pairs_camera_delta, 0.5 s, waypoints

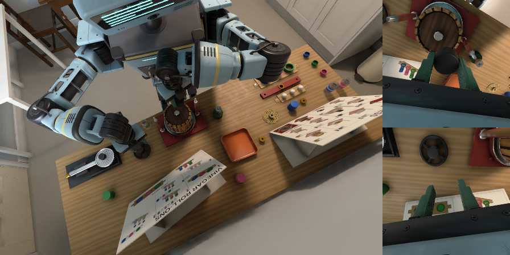R -214 74 717, 9 35 93, 77 -62 16, 42. L -49 -110 702, 9 35 93, 79 -59 14, 41. Base. Camera 851, -9 -35 -93

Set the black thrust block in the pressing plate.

R: position x=+1 y=-1 z=+0 rotation rx=-0.2 ry=+0.0 rz=+0.0 | L: position x=-21 y=+30 z=+65 rotation rx=-0.2 ry=-0.4 rz=+0.2 grip=-9 | base forward=+0 left=+0 turn_left=+0.0
